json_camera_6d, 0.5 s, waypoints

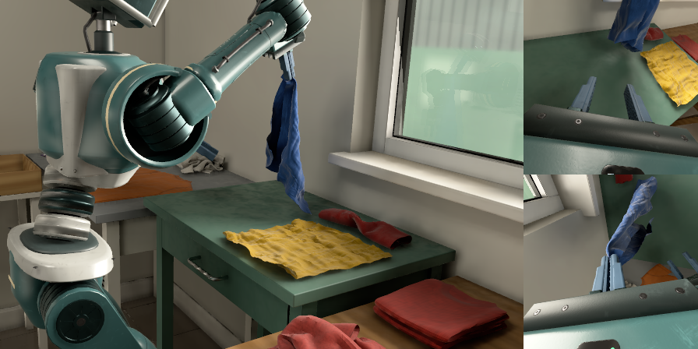R 72 -263 1446, 20 77 61, -70 55 -46, 2. L -139 -58 1547, 83 54 9, -5 23 -97, 47. Base. Camera 1291, 4 -97 -24
{"right": {"position": [0.072, -0.263, 1.446], "rotation": [0.684, 0.333, -0.649, -0.701, 0.546, -0.458], "gripper": 0.002}, "left": {"position": [-0.139, -0.058, 1.547], "rotation": [0.549, -0.807, -0.217, -0.048, 0.228, -0.972], "gripper": 0.047}, "base": [0.000, 0.000, 0.000]}

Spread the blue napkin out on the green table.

{"right": {"position": [0.072, -0.263, 1.446], "rotation": [0.683, 0.334, -0.649, -0.702, 0.546, -0.458], "gripper": 0.000}, "left": {"position": [-0.094, -0.071, 1.529], "rotation": [0.704, -0.710, -0.015, 0.216, 0.234, -0.948], "gripper": 0.060}, "base": [0.000, 0.000, 0.000]}
